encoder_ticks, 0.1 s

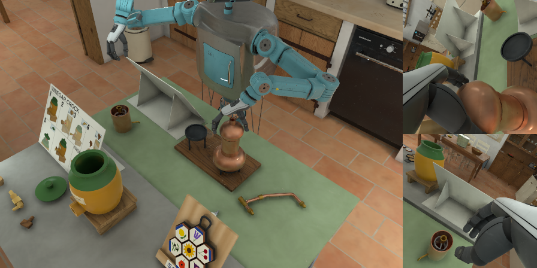R joints 76 53 -32 114 70 -95 49, 523 -252 350, 0 26 -96, 100 1 1, 28, tips 15 25 124, 22 69 125, 4 68 125. L joints 41 81 -19 123 83 -67 -13, 463 355 254, 17 20 -97, -70 71 3, 96, tips 15 15 122, 22 -109 122, 4 -110 124. Torso joints 254. Base. Camera 1233 939 1184, -51 -49 -71, -70 72 0
2907,2653,1679,3341,2844,971,2610,28,15,25,124,22,69,125,4,68,125,2516,2972,1831,3443,2993,1285,1896,96,15,15,122,22,-109,122,4,-110,124,254,0,0,2048

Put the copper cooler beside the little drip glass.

2907,2653,1679,3341,2844,971,2610,28,15,25,124,22,69,125,4,68,125,2547,2964,1840,3450,3005,1248,1906,96,16,15,121,22,-109,122,4,-109,123,254,0,0,2048
